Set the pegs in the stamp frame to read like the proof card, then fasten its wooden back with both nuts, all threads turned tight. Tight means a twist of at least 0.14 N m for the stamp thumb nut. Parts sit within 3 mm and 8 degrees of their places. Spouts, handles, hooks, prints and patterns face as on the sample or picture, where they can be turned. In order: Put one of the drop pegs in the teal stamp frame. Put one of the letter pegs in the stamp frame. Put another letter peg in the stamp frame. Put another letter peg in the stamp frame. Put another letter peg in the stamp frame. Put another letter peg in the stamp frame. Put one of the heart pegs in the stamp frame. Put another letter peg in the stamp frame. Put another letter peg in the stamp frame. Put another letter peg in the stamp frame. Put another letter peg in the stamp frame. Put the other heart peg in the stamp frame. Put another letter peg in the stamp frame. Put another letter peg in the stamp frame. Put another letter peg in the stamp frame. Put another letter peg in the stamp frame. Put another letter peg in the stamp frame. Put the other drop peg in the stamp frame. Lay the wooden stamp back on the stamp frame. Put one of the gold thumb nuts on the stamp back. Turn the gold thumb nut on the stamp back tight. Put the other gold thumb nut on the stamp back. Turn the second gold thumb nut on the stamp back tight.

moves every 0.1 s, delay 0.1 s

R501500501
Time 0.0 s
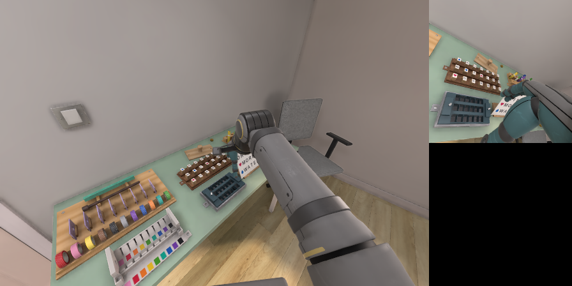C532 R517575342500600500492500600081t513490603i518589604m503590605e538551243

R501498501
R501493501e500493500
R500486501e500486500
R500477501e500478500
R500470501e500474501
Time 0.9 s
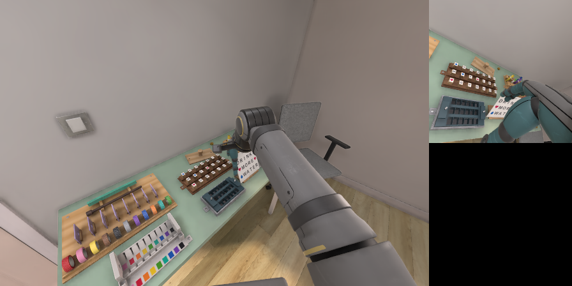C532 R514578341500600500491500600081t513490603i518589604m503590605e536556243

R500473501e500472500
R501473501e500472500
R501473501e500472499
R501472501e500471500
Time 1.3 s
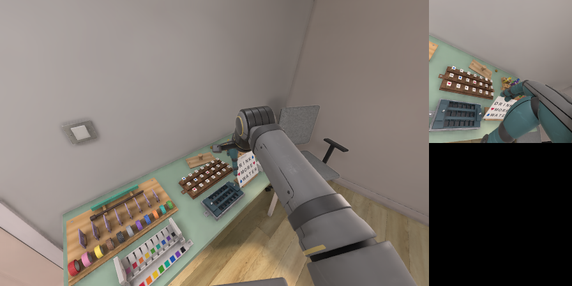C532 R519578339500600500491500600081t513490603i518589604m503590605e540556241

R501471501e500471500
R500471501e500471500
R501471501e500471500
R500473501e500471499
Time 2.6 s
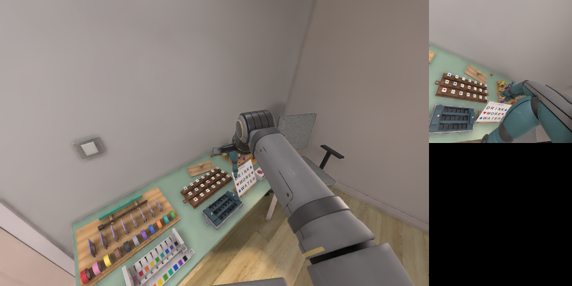C532 R515578344500600500490500600081t513490603i518589604m503590605e538555246

B512480516
B517473521
R501500501 B521467526
B525460531
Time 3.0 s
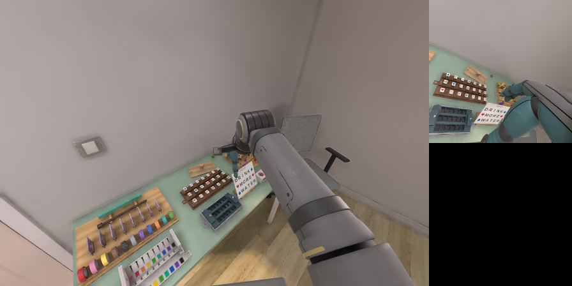C532 R515577346500600500490500600081t513490603i518589604m503590605e537553247

B529455536
B532451540
B535447543
B538443546
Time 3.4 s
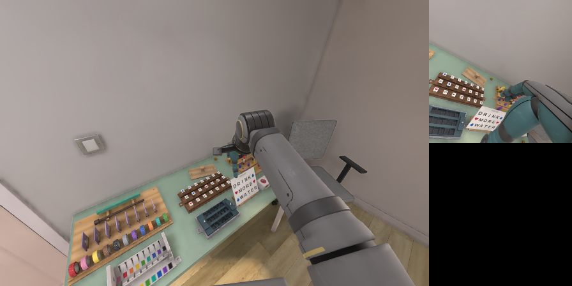C532 R516579345500600500488500599081t513490603i518589604m503590605e543556249

B540440549
B541438550
B542436551
B543436552
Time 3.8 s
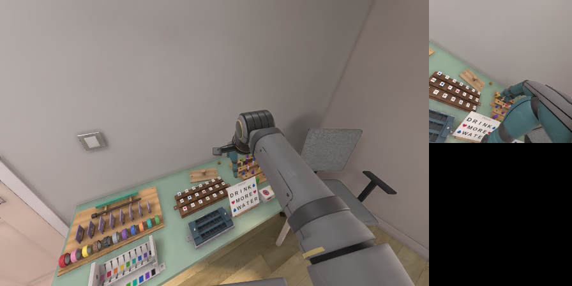C532 R519578346500600500488500599081t513490603i518589604m503590605e547555250

B543436552
B542437551
B541438550
B540441548
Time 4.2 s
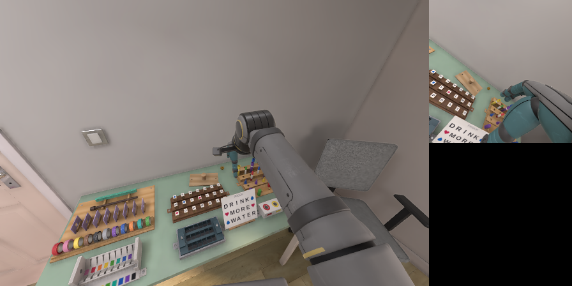C532 R519577346500600500488500599081t513490603i518589604m503590605e546553250

B537444545
B534448542
B531452539
B528458535
